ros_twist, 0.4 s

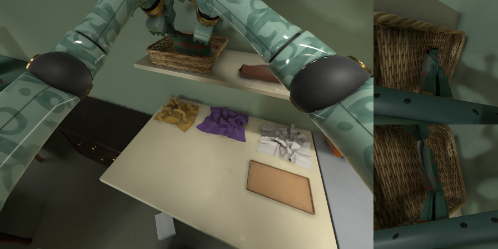R 716 13 1253, 75 11 -65, 66 -22 72, 3. L 748 124 1257, 68 -24 -69, 65 -23 72, 3. Base. Head 6 46. Camera 135 8 1408, 69 7 -72, 10 -99 0

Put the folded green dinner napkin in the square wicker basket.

right_twist: {linear: {x: -0.026, y: 0.006, z: -0.025}, angular: {x: 0.05, y: 0.19, z: 0.00}}
right_gripper: {position: 0.002}
left_twist: {linear: {x: -0.026, y: 0.006, z: -0.026}, angular: {x: 0.08, y: 0.19, z: 0.00}}
left_gripper: {position: 0.005}
cmd_vel: {linear: {x: 0.000, y: 0.000}, angular: {z: 0.000}}
head: {pan: 0.00, tilt: 0.00}
